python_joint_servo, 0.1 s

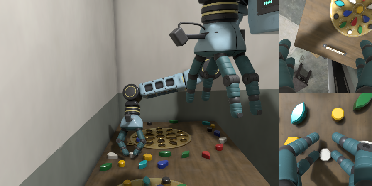R joints 14 4 29 63 22 -79 -7, 461 -319 26, 19 38 -91, 89 -45 0, 20, tips 19 -18 131, 19 18 131, -19 18 131, -19 -19 131. L joints 73 43 -83 110 -103 90 -24, 431 137 289, 0 0 -100, 0 -100 0, 112, tips 19 66 131, 19 -66 131, -19 -66 131, -19 66 131. Torso joints 871. Base. Camera 702 488 374, -33 -93 -15, -94 33 -4
right.servo_j([0.243, 0.067, 0.500, 1.104, 0.388, -1.377, -0.114])
right.gripper.move(0.020)
right.move_thumb(0.019, -0.018, 0.131)
right.move_index(0.019, 0.018, 0.131)
right.move_middle(-0.019, 0.018, 0.131)
right.move_ring(-0.019, -0.019, 0.131)
left.servo_j([1.277, 0.757, -1.453, 1.922, -1.799, 1.563, -0.418])
left.gripper.move(0.112)
left.move_thumb(0.019, 0.066, 0.131)
left.move_index(0.019, -0.066, 0.131)
left.move_middle(-0.019, -0.066, 0.131)
left.move_ring(-0.019, 0.066, 0.131)
torso.move(0.871)
base.move(0.000, 0.000, 0.000)

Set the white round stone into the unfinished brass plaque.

right.servo_j([0.241, 0.065, 0.499, 1.108, 0.387, -1.378, -0.113])
right.gripper.move(0.006)
right.move_thumb(0.019, -0.011, 0.128)
right.move_index(0.019, 0.007, 0.127)
right.move_middle(-0.019, 0.005, 0.126)
right.move_ring(-0.019, -0.008, 0.127)
